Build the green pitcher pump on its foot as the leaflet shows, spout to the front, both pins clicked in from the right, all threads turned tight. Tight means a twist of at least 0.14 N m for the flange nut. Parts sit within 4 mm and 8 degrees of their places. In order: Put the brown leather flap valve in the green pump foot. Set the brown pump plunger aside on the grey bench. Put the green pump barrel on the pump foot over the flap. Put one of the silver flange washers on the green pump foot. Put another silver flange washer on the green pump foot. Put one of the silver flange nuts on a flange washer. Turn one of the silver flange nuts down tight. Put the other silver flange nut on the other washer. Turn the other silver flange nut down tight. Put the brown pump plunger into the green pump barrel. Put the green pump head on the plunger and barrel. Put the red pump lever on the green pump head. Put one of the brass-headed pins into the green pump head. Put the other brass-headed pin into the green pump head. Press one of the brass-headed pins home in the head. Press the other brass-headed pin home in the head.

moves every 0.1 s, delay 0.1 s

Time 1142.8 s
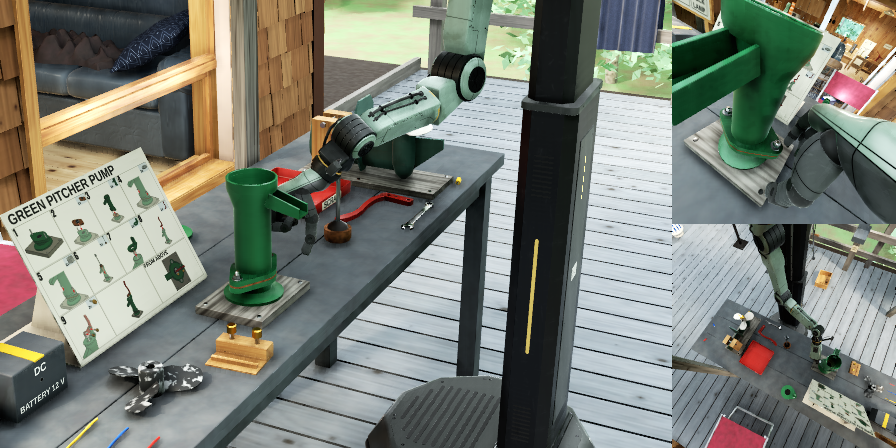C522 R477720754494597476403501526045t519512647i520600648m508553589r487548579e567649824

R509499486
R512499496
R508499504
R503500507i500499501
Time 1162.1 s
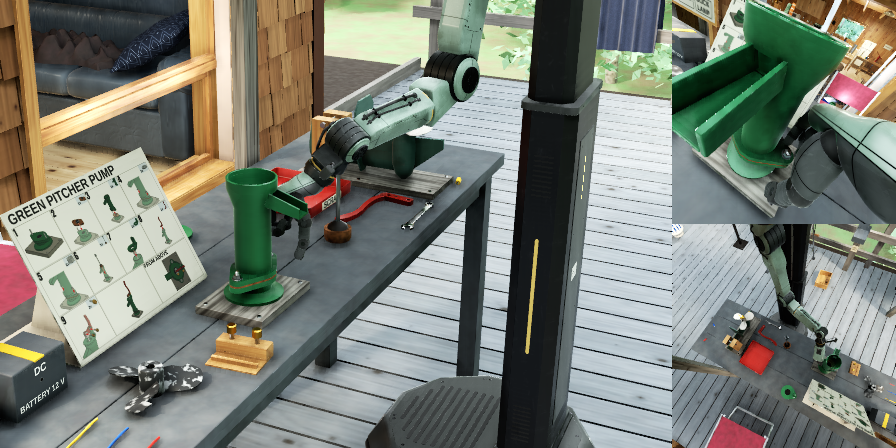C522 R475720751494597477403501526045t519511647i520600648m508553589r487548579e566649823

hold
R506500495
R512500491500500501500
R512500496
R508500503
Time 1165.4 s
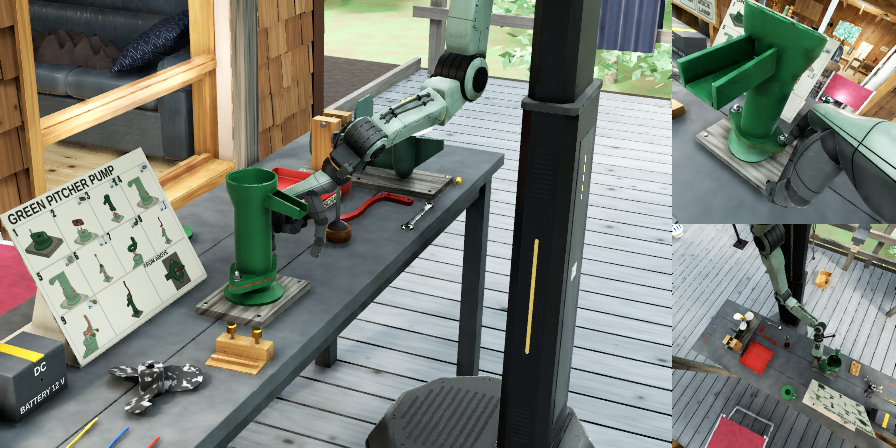C522 R484719753493597477404499527045t519512647i518600648m508553589r487548579e571650828

R490500513i501503501
R477499505
R476500490t501500500i500503500
R483501480
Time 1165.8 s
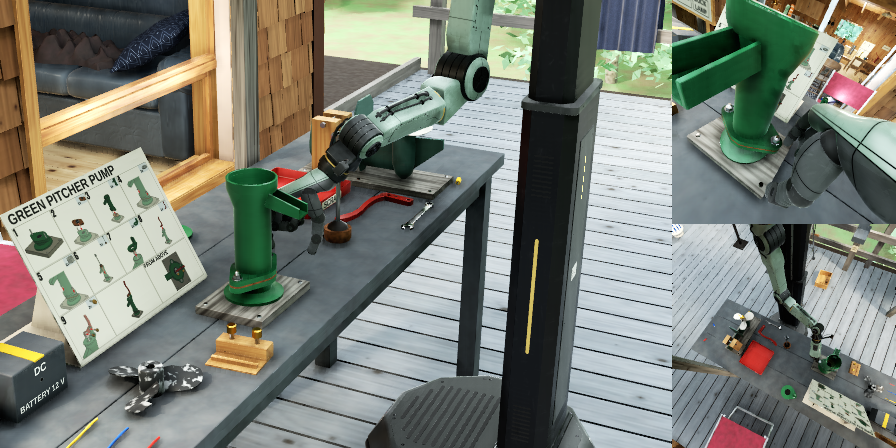C522 R480719757493597476403500526045t518512647i520599649m508553589r487548579e571650829

R492500484
hold
hold
hold
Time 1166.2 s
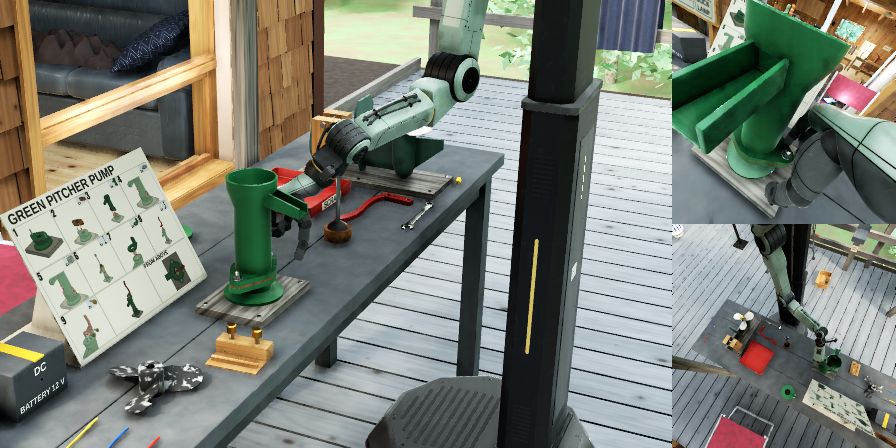C522 R475720751494597477403500526045t519512647i519600648m508553589r487548579e566649823

hold
hold
hold
hold
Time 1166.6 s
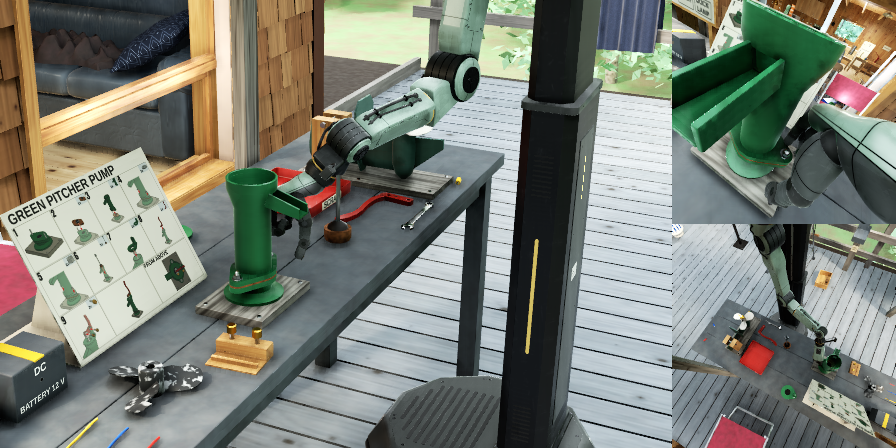C522 R475720751493597477403500526045t519512647i519600648m508553589r487548579e566649823

hold
hold
hold
R506500493
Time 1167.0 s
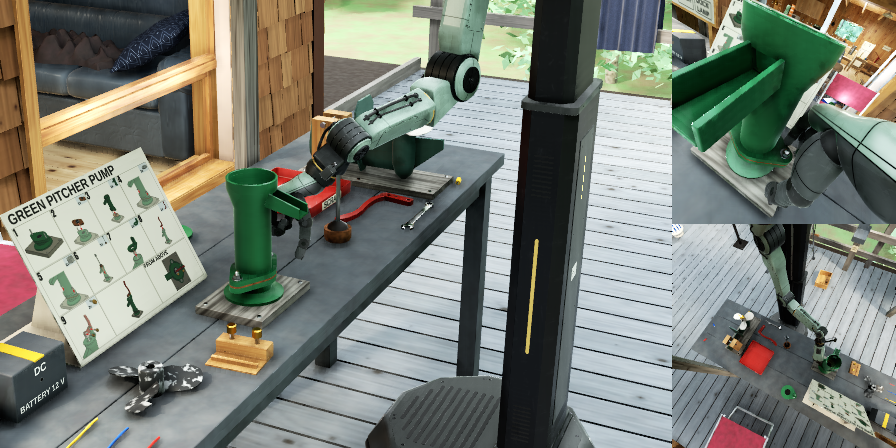C522 R476720751493597477404500526045t519512647i519600648m508553589r487548579e566649823

R511500489
R510500494
R507500502
R504500507500501499500
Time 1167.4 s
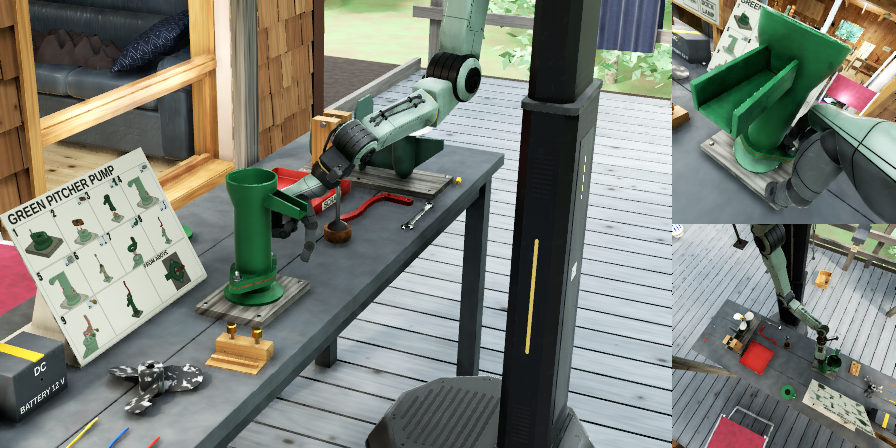C522 R479720748493597477403499526045t519512647i519601648m508553589r487548579e567649823

R502501509
R502502509
R504503510i498498500
R507503508i498496500
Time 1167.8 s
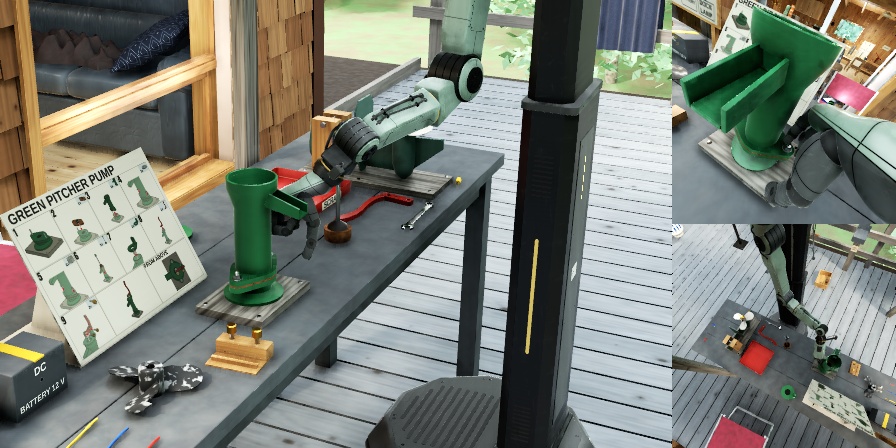C522 R479719750493597476404500526047t519512647i521603648m508553589r487548579e568649825

R510503505
R512503500500500499500i499492501
R512503498i500491501
R508502504t499500500i501491501
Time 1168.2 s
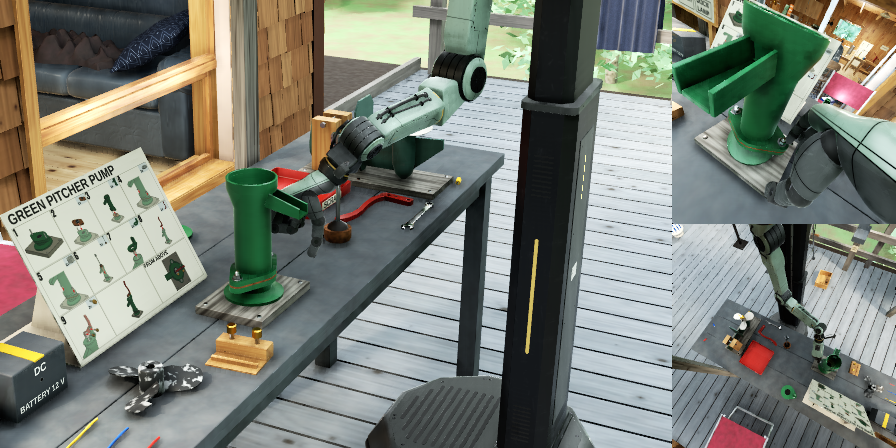C522 R483719753493597477404499527048t519512647i517605648m508553589r487548579e571650827

R503501511t500499500i501494500
R489501512i501501500
R477500506t499500500i501504500
R477499491t500501500
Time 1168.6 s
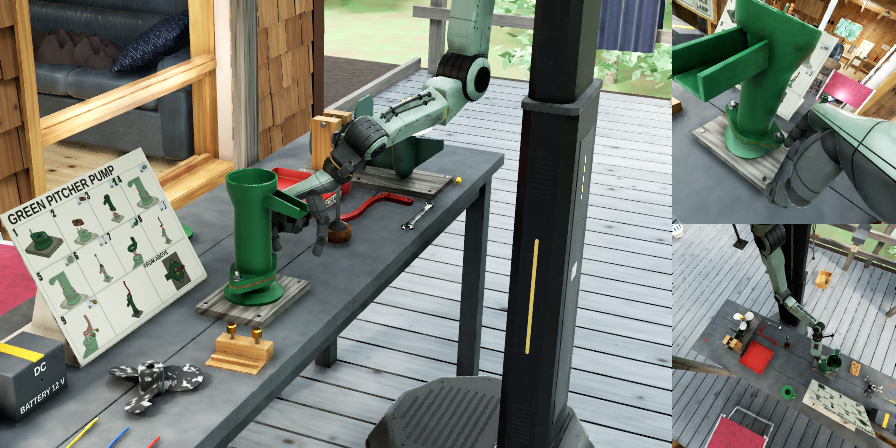C522 R481720756494597477404500527044t519511647i519597649m508553589r487548579e570650828

R485500480t501500500
R498500479t501500500
R509500485
R511500496
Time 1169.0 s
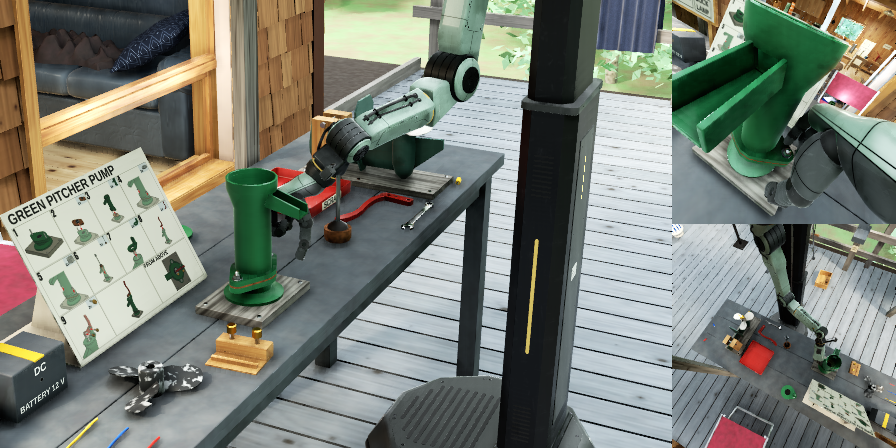C522 R476720749494597477404500527046t519511647i519601649m508553589r487548579e566649823

R508500504
R503500507
R501501508
R503501510i498498499
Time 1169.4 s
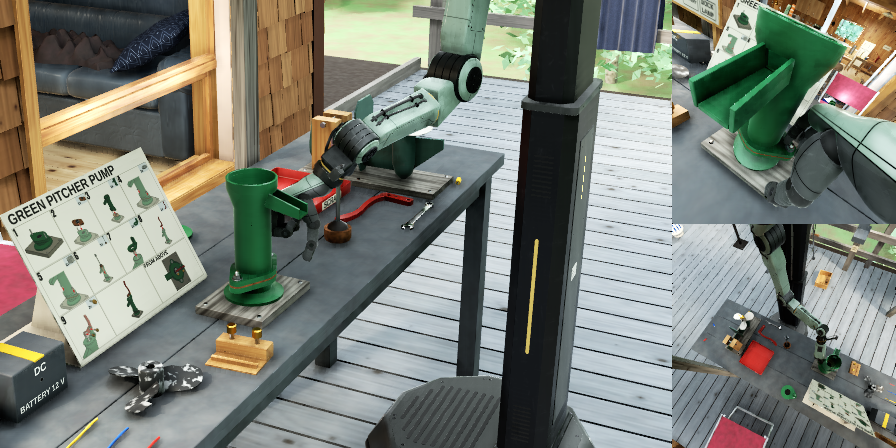C522 R479719749494597476403500526046t519511647i521602649m508553589r487548579e568649824

R505501510
R508502508i497495499
R509503505
R511502499t499500500i499492500
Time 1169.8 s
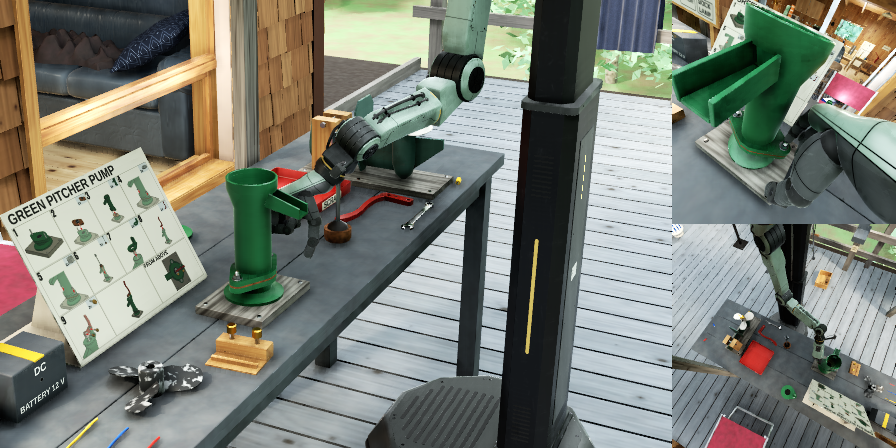C522 R480719752493597477404500526048t519512647i519606648m508553589r487548579e569650826

R511502497i501492500
R508502503t501500500i501492501
R503501511t501500500i502491501
R489500512t499500500i501501501
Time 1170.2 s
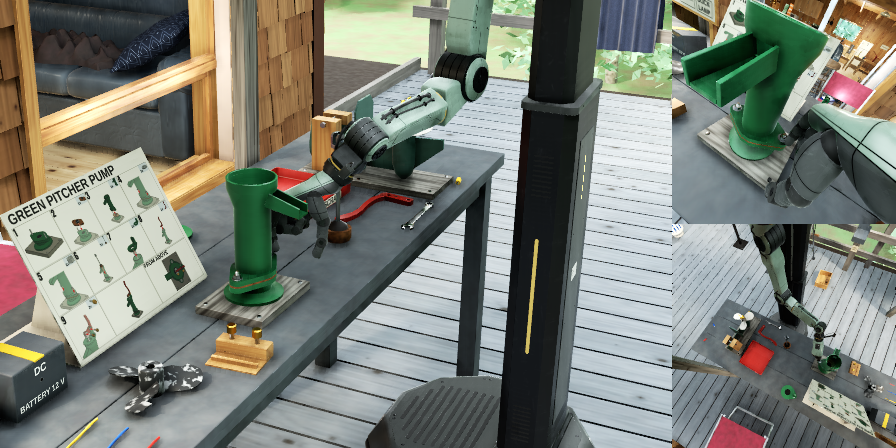C522 R485720753493597477404500527044t519512647i518598648m508553589r487548579e572650828

R477500506t499500500i501504500
R477499491
R484500481t501500500
R492500484
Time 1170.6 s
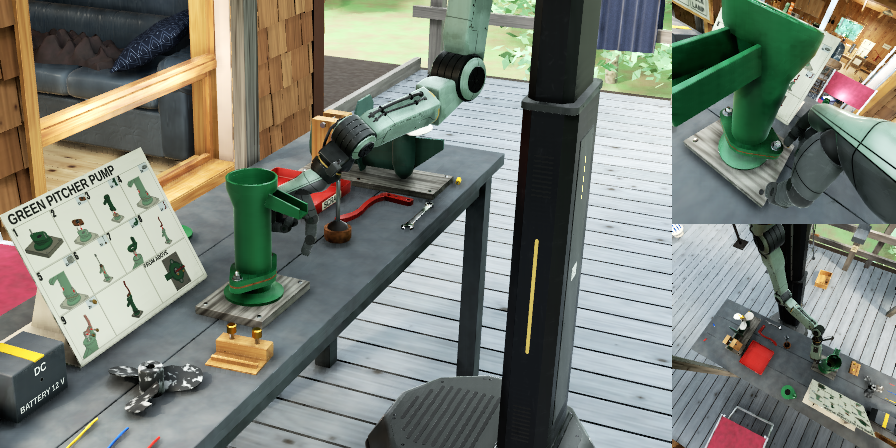C522 R477720755494597476404501527045t518511647i520600648m508553589r487548579e568649826

hold
hold
R500499501
hold
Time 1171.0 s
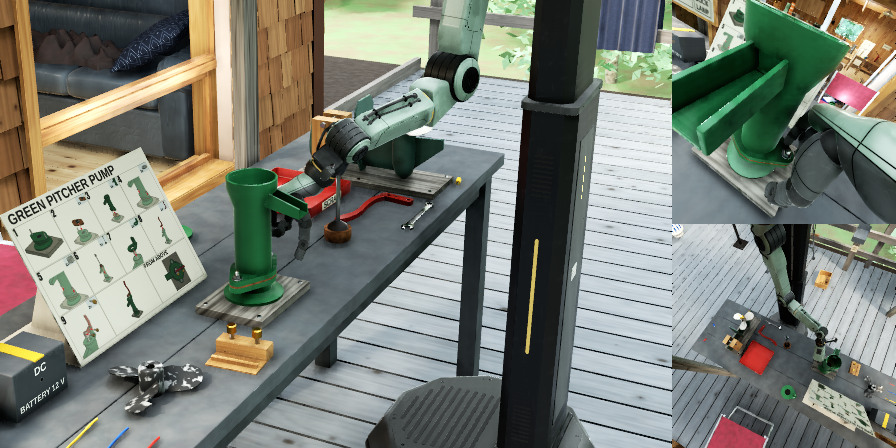C522 R476720751494597477404500527046t519512647i520600648m508553589r487548579e566649823

hold
hold
R501500500
hold
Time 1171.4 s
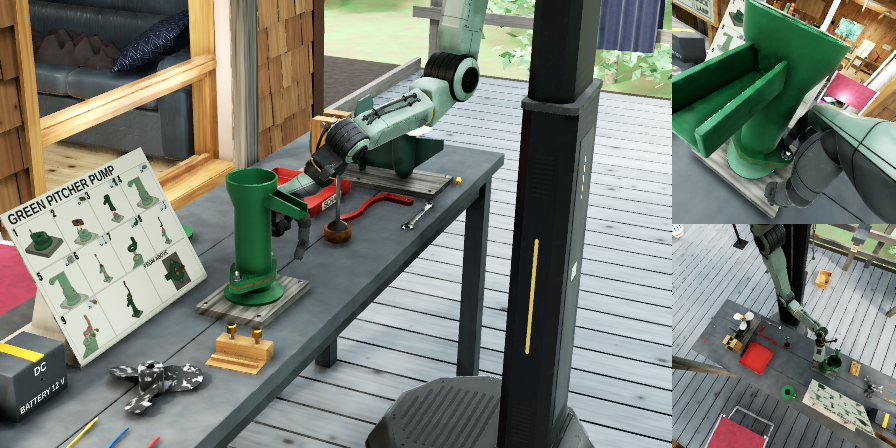C522 R475720750494597477404500527046t519512647i520600648m508553589r487548579e566649823

hold
hold
R499494500i500499498
R498488501t500503495i500496492
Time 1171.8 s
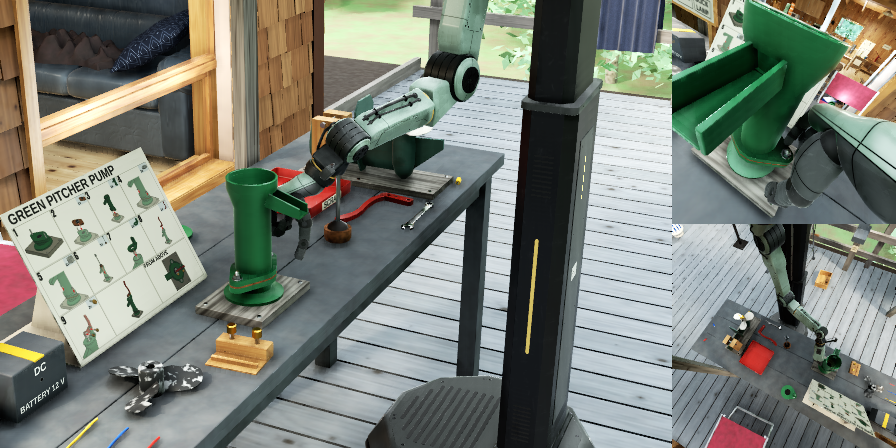C522 R475720750494597477404500527046t519512647i520600648m508553589r487548579e566649823

R493490505t501508487i501493487
R489495508t502510482i502491485
R488498507t502509486i502491490
R490500505t502509493i502491495
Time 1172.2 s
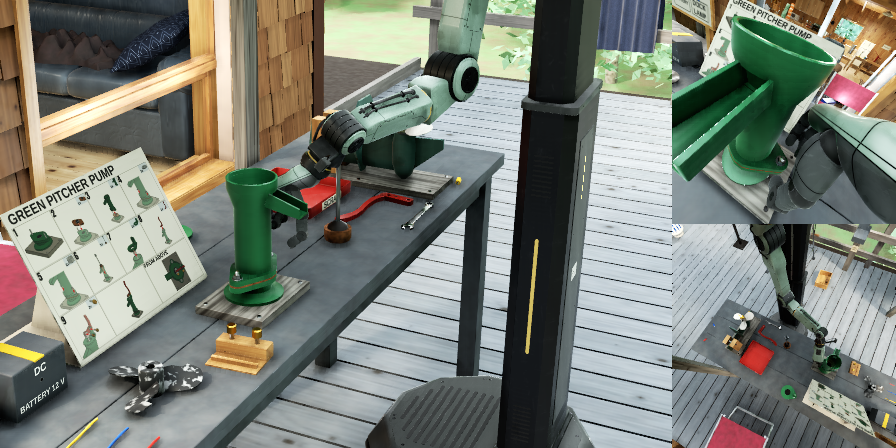C522 R473716752494597477404500527033t521520635i521592635m508553589r487548579e565649823

R495500503t501510498i502490499
Ri500495500
Ri500495500
Rt500500501i500497500
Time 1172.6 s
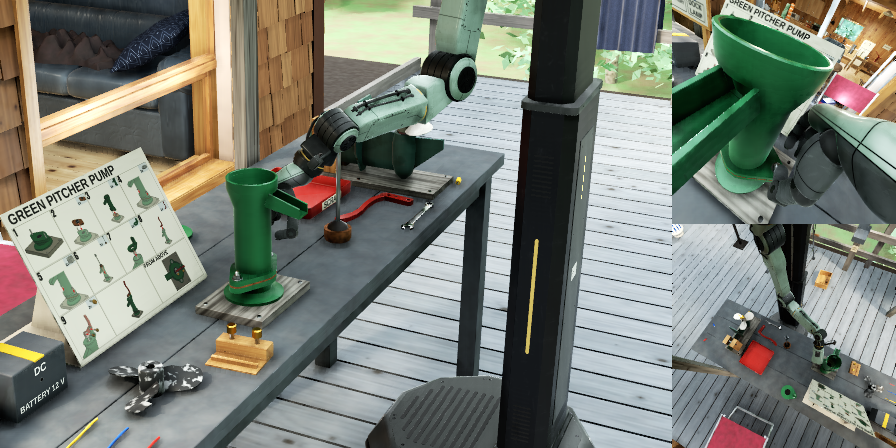C522 R470716754494597477404500527015t522532629i523580630m508553589r487548579e564648823

Rt500500501
Rt500502500
Rt500500499i500499500
Rt500502498i500496499m500500498r500500498
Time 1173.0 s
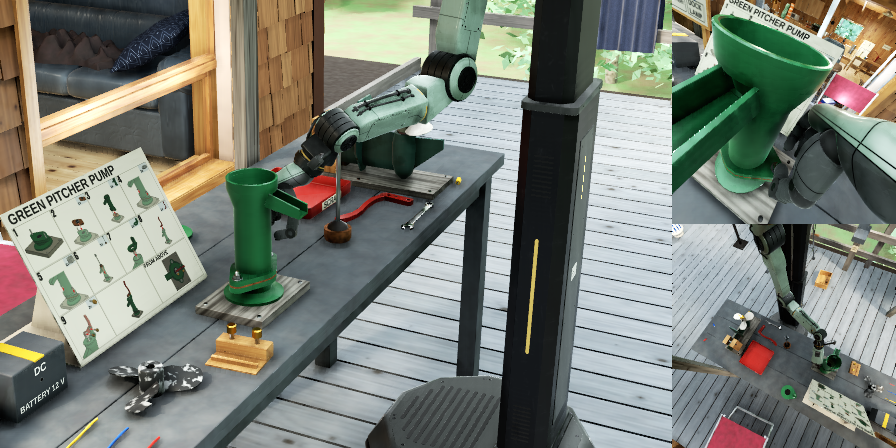C522 R470716754494597477404500527012t522533629i523578630m508553589r487548579e564648823

Rt500502500i500499500m500500501r500500501
R500500500t500501500i500499500m499500500r500500501
Rt500501501i500502501m500500501
Ri500501500
R500505500
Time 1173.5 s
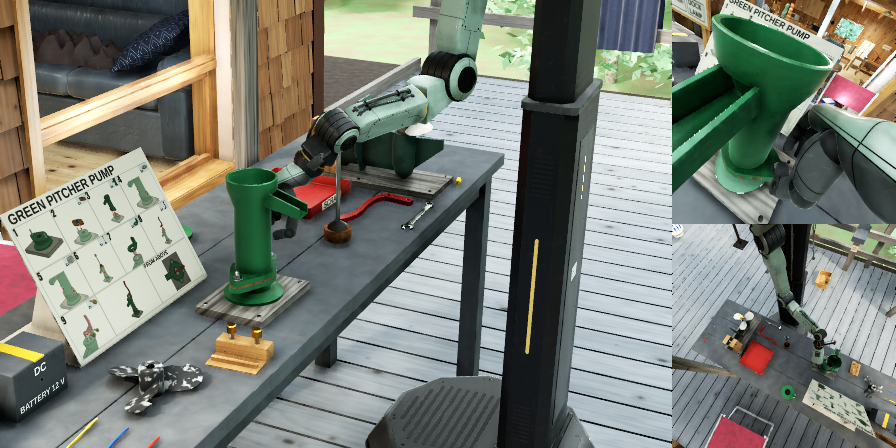C522 R470716754494597477404500527010t522535629i524577631m508552589r487548580e564648823

R500510500500500501500
R500513500
R500514500
R500512500
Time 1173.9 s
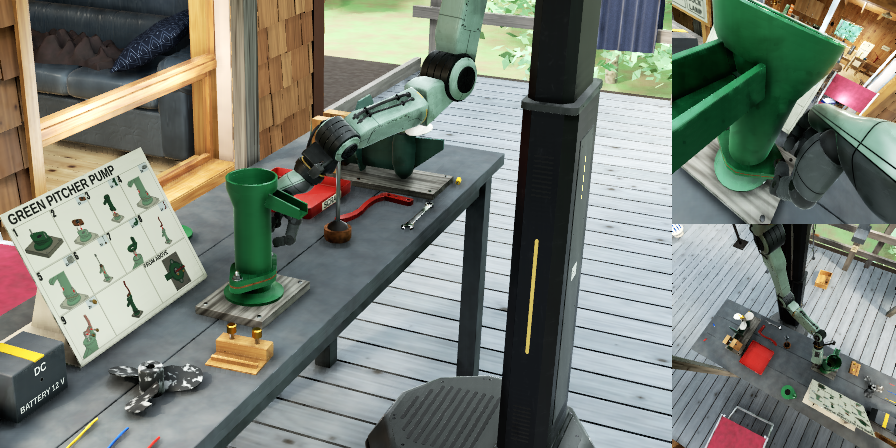C522 R470721754493597477404500527010t522535629i524577630m508552589r487548580e564648823

R500509500
R500505500
hold
hold
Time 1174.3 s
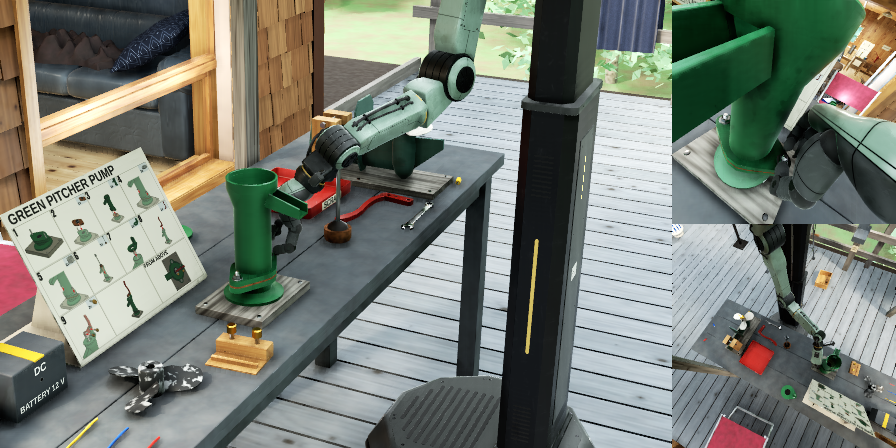C522 R470724754493597477404500527010t522535629i524577630m508552589r487548580e563648822

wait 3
R500499500500498500500
R500499500500495500500
hold
hold
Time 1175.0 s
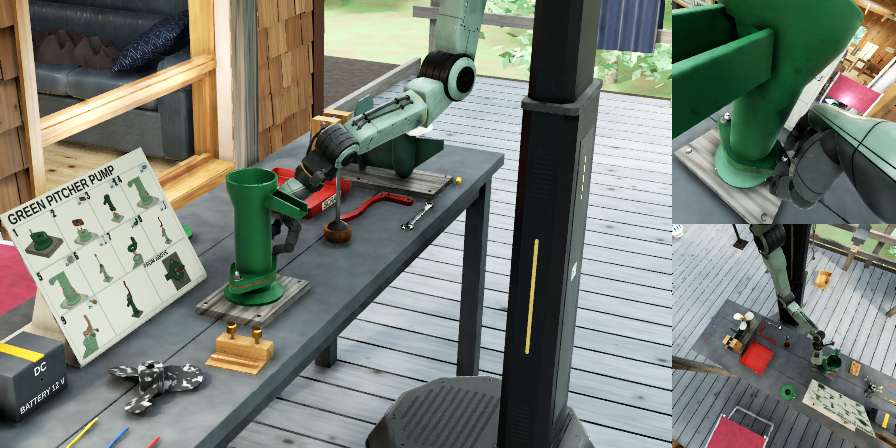C522 R470724754494597477403499523010t522535629i524577630m508552589r487548580e564648823

R501500500t500502499i500499500
Rt500505499i501495500
Rt500505500
Ri500495500
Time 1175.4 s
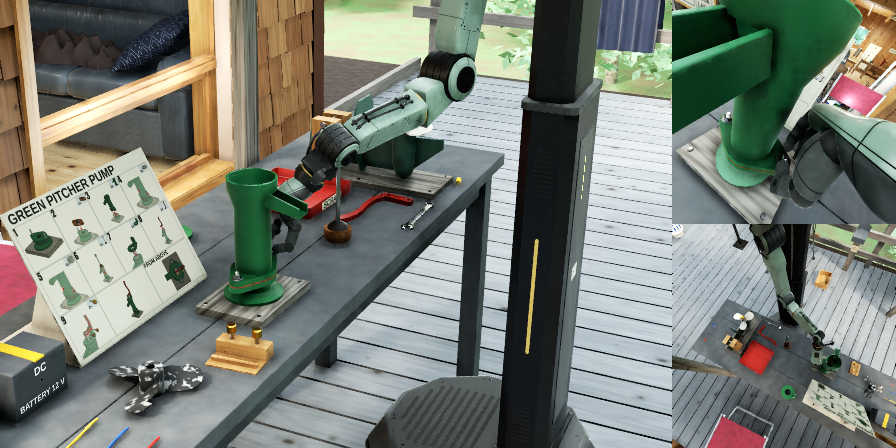C522 R470724754494597476403499523006t522538628i524574630m508552589r487548580e564648823

Ri500495500
Ri500495500
Rt500502500i501495500
Rt500504500i501495500
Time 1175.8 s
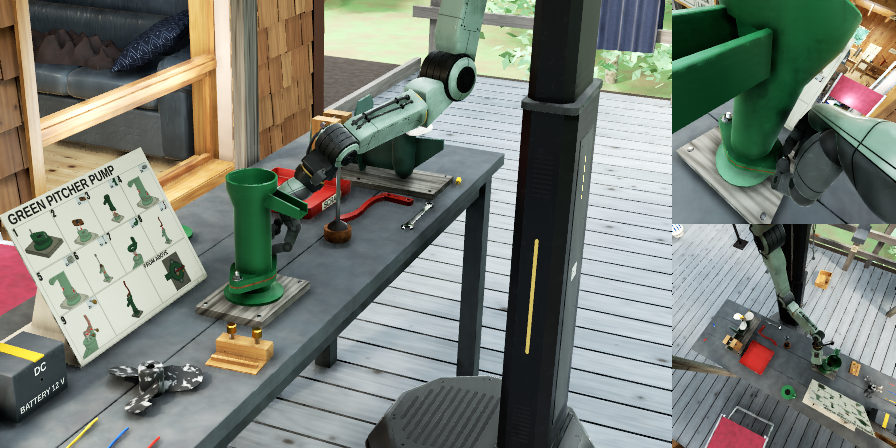C522 R470724754494597476403499523001t523541629i524568631m508552589r487548580e564648823

Rt500502498i501497498
Rt500503498i500497498m500500498r500500498
Rm500500497r500501497
Rt500504498m500500497
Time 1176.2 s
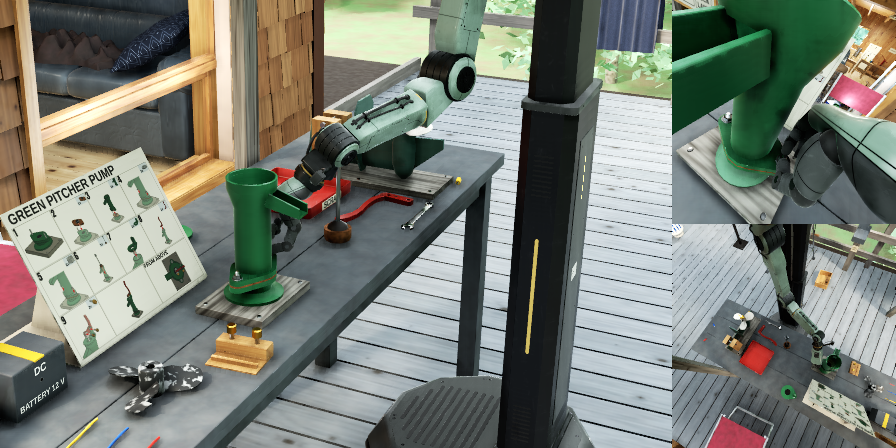C522 R470724754494597476403500523000t522541629i525568631m508552588r487548579e564648823

Rt501506498i501495498m500500497r500500498
hold
Rt501507497i501494497m500500498r500500498
R500501500i501493497m500500498r500501498
R500503500t501508496m500500497r500501497
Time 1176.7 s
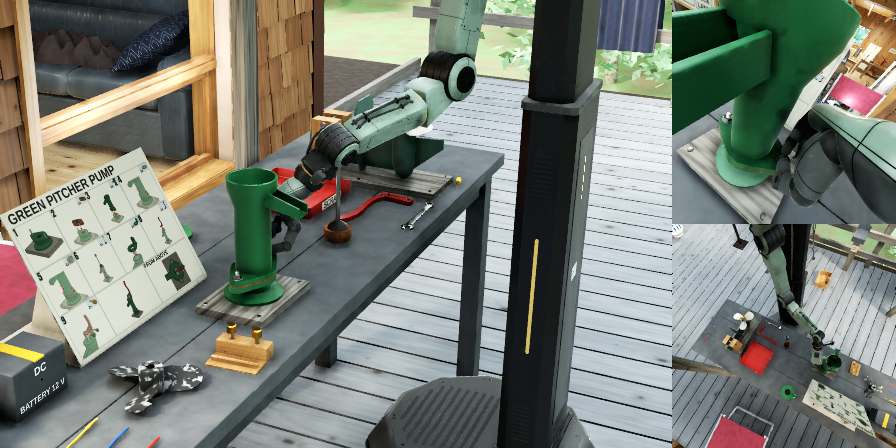C522 R470724754494597476403499523000t522541629i524568631m508553584r487549575e564648823

R500506500500501499500i502492496m500500496r500500497
R501509500500507499500t502509496r500501497
R501510500501513500500t502510496i502491496
R501509500501515500500
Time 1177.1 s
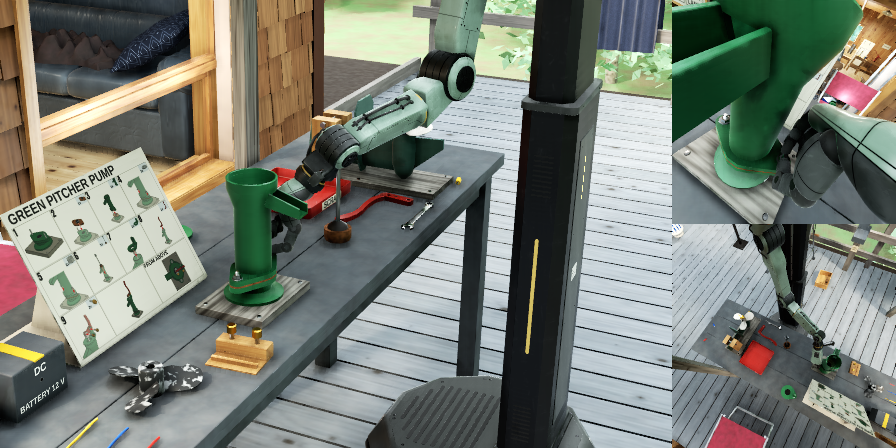C522 R470724754492597476404500530000t522541628i526568630m508553580r486550572e563648822

R501509500501516499500t502511496i501490496
R501509500500517499500i501489495
R501509500500516499500t502511496
R501510500501516499500t502512496i501488494
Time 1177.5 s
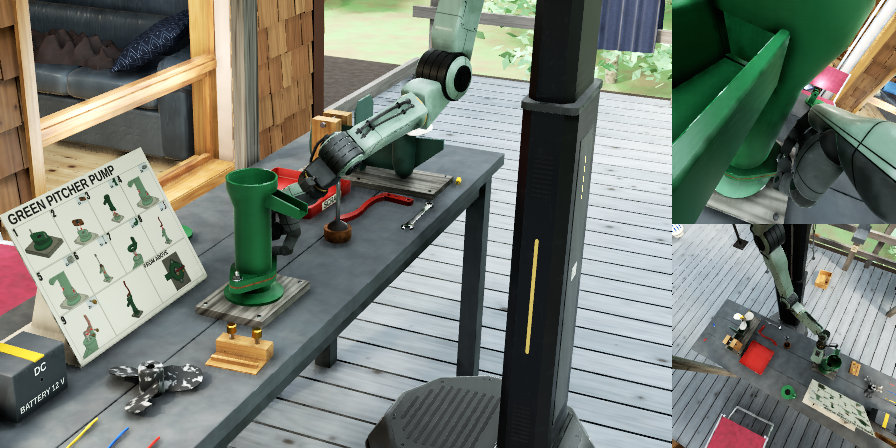C522 R470725754487597479414500552000t521542627i525568630m508553580r486551571e560646816

R501510501501517499500
R501510501501517499500
R501511502501516499500t504513495i503487493m500501499r500500499
R501511502501516499500
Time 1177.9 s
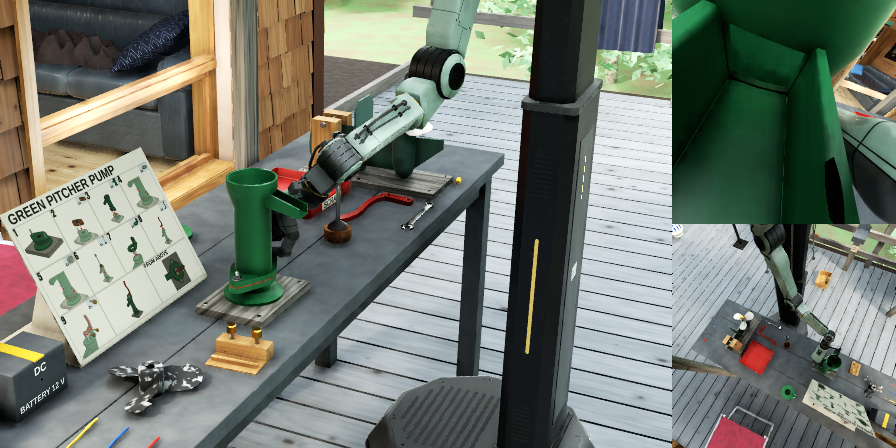C522 R470725753482597483430499571000t520542627i525568630m508553580r486551571e556643809

R501511502501515499500t503514495i502486493
R499510501500510499500
R500510502t503515495i501485492m500500499r500500499
hold
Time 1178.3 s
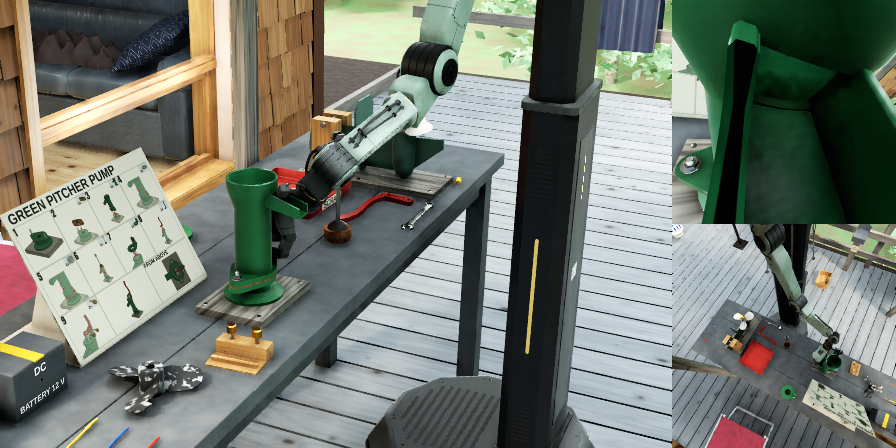C522 R470725753480597486443500582000t520542626i525568630m508554579r486550570e551639802

Rt504516493i503484491m500500498
R499501500500500500500t503512496i502488494m500500499
R500502501t501504499i501496498m500500501
R500504502500500500500t500499499i500500499m500500501
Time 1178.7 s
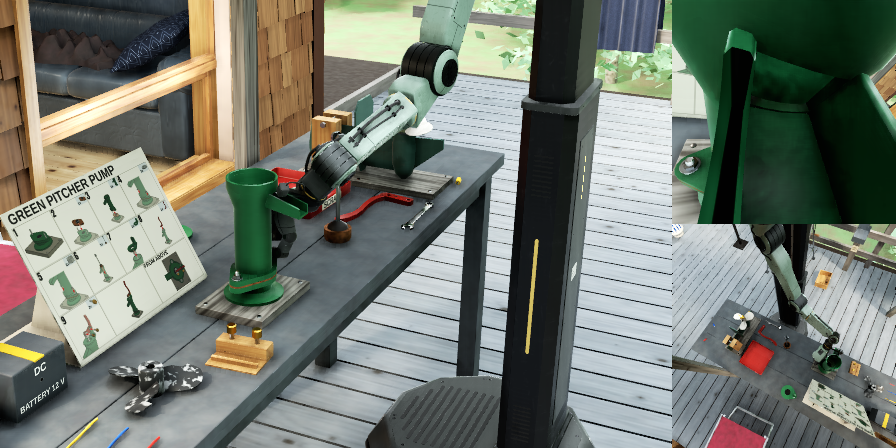C522 R470725753480597486443500582000t520542627i525568630m508554578r486550570e552640802

R501503502i500501500
R501501502t500499500
R501500502t500498500i500502500
R501500502500501500500t500496501i499504500
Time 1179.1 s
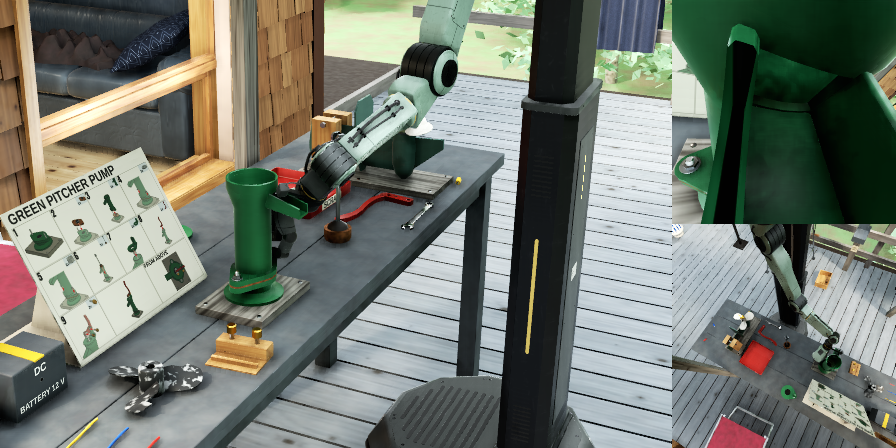C522 R470725753480597486443500582001t520541626i525568630m508554579r486550570e552640802

Rt500493501i498510500m500499503r500499503
Rt501492503i498512500m500499506r500499506
R501500503500500500500t502496502i498513501m500499508r500499507
R500499503500495500500t502500501m500500507r500499506
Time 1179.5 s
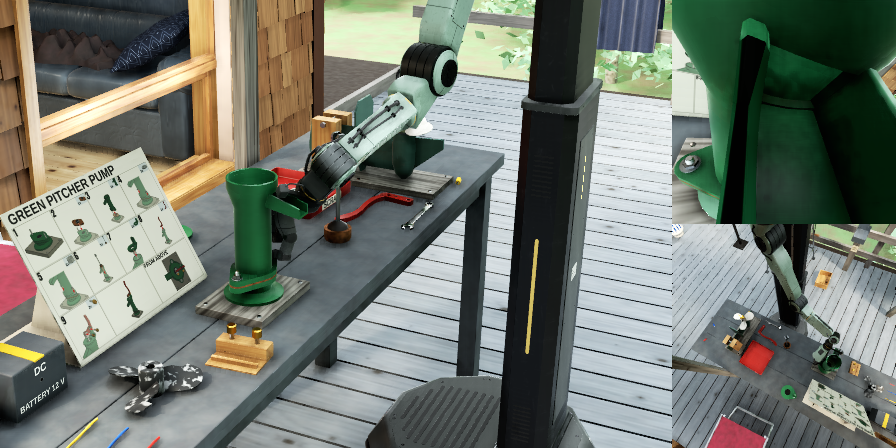C522 R471725754481597487443500582013t521533628i523579630m508552584r487549575e552640802

R499499501500490500500t501502500i500499501r500499504
R499500500499486501500t500502500i500496500m500500503
R499500500499483501500
R499499501500482500500i500498500r500500501
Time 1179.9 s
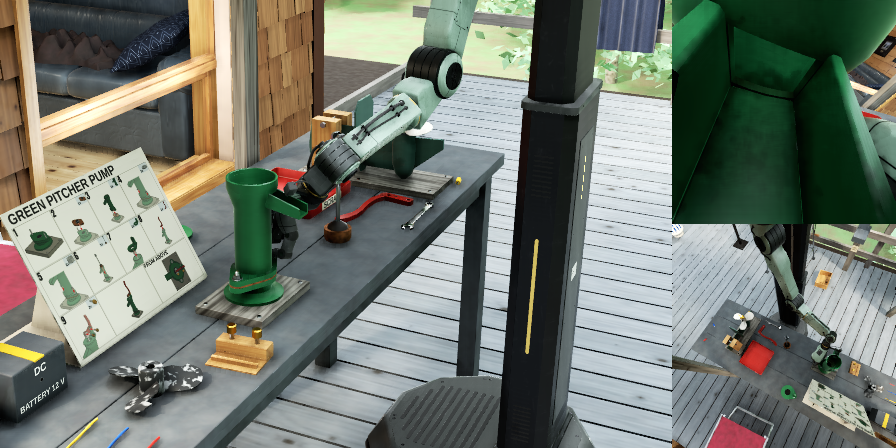C522 R470725754483597484430500571011t522535628i523578630m508552589r487548579e555643807

R499499501500482500500
R499500501499482501500
R500500501499482501500
R500500501500482500500
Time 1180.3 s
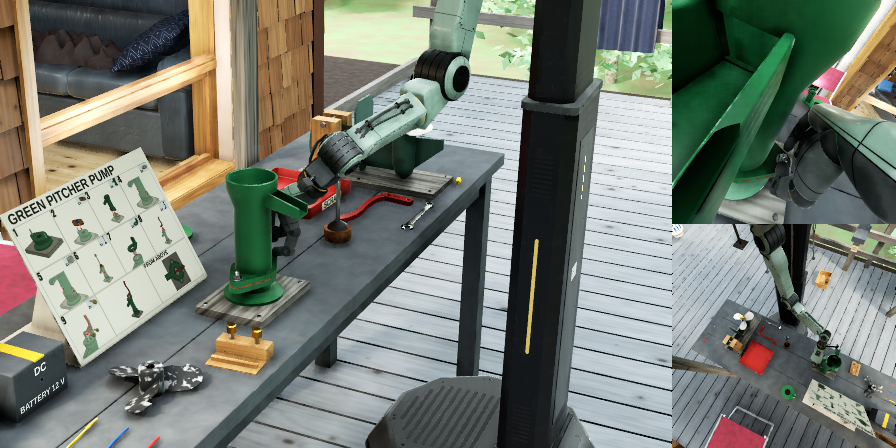C522 R470725754488597480413500549010t522536629i523577631m508552590r487548580e560646816

R499500501500482500500
R499499500499482500500
R499500500499482500500
R499500500499483500500
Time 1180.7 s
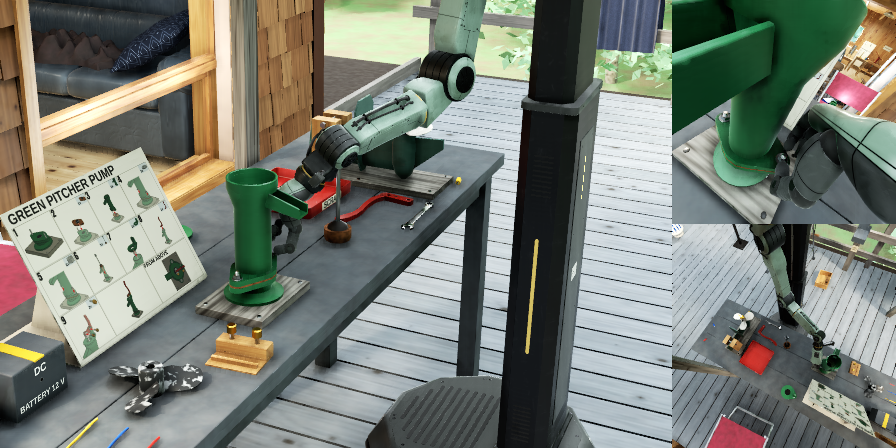C522 R470724754495597477403500523010t522535629i523577631m508552590r487548580e563648822

R500499501499484500500
R500499501500485501500
R499499500500486501500
R499500500499487500500
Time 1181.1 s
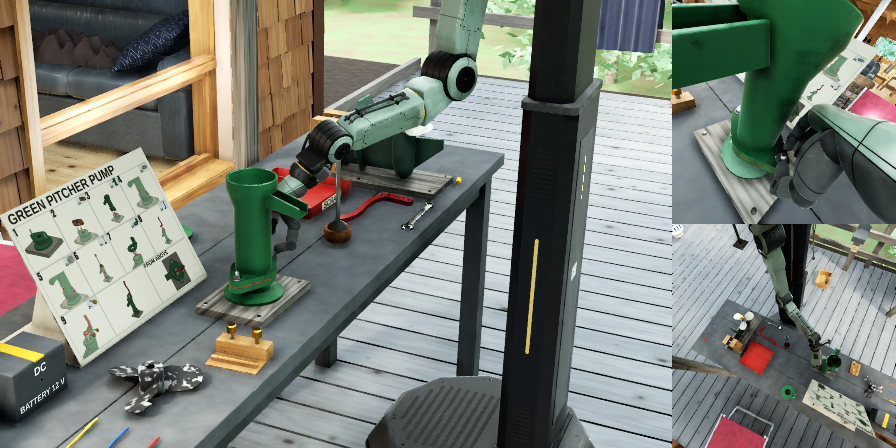C522 R470724754500597477400499498010t522535629i523577631m508552590r487548580e565649826

R499500501499487500500
R500500500500487500500
R500500500500487500500
R500499500500489500500
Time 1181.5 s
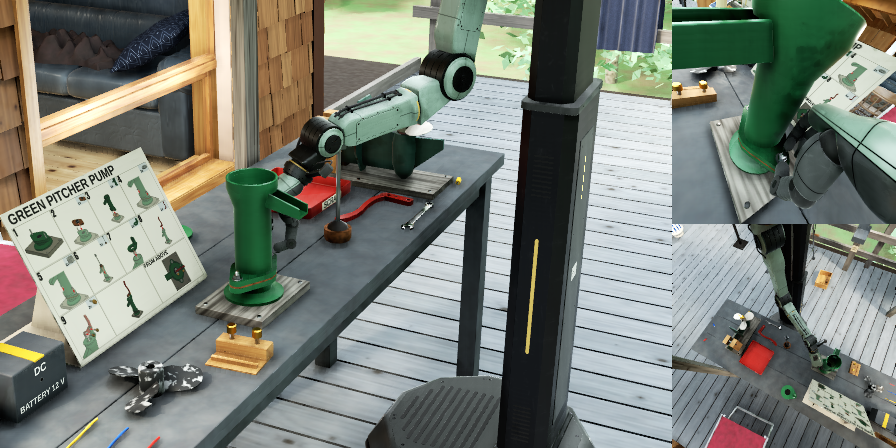C522 R470724754505597477403499478010t522535629i523577631m508552590r487548580e564649827

R500499500500491499500
R500500500500494499500
R499500500499498500500
hold
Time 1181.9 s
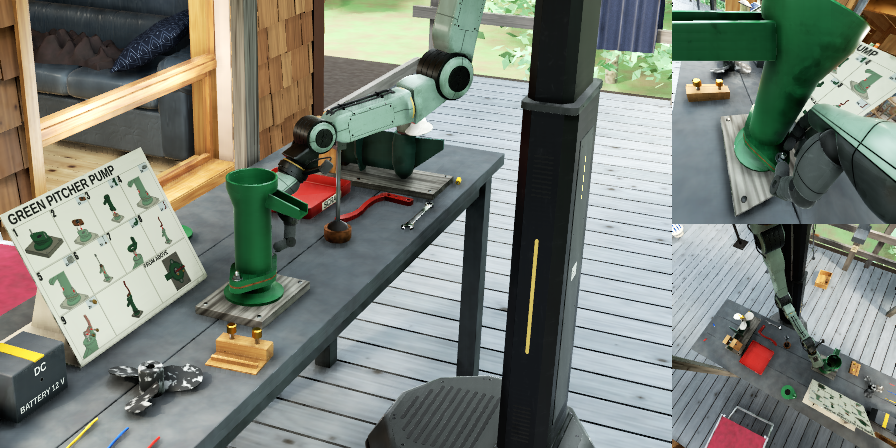C522 R470724754508597478406500466010t522535629i523577631m508552590r487548580e562649827

hold
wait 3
Rt500502500i500496500
Rt500504500i501495500
Ri501495500
